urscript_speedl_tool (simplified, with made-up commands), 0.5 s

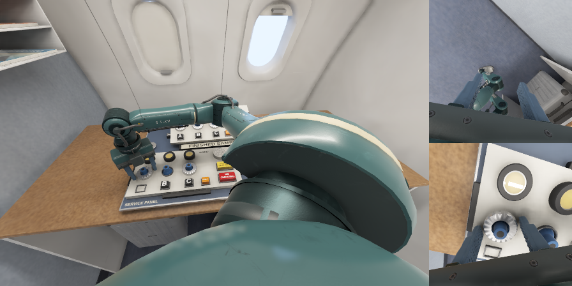R -253 418 314, 0 100 0, 82 0 58, 62. L -417 280 -334, 0 100 0, -54 0 84, 60. Base. Head -57 42. Camera 476, 0 67 75, 100 0 0

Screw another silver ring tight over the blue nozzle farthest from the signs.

right: speedl(in_tool([0.000, 0.000, -0.001, 0.00, 0.00, -0.65]), a=5)
right: rq_move(112)
left: speedl(in_tool([0.000, 0.000, 0.000, 0.00, 0.00, 0.00]), a=5)
left: rq_move(116)
set_base([0.000, 0.000, 0.000])
set_head([0.00, 0.00])
